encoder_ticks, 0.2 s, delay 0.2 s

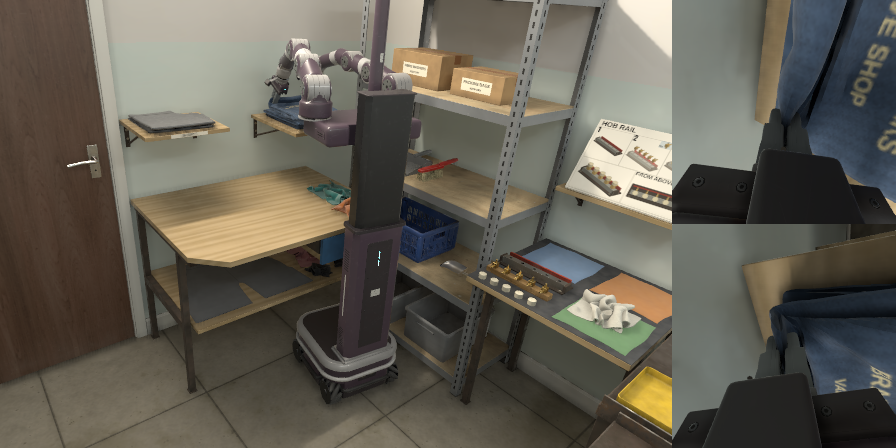R joints -6 78 -8 36 3 45 85, 751 -106 1225, 47 9 -88, -87 -15 -48, 9. L joints -12 66 -3 54 -17 36 -57, 719 90 1228, 49 7 -87, -86 -15 -49, 8. Torso joints 984. Base. Camera -1618 1051 1744, 78 -46 -43, -48 -87 6
1977,2933,1952,2463,2078,2565,3015,9,1913,2798,2008,2665,1858,2463,1397,8,984,0,0,2048

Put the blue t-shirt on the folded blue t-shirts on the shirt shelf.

1977,2921,1959,2480,2080,2549,3013,24,1913,2794,2010,2670,1853,2456,1402,39,984,0,0,2048
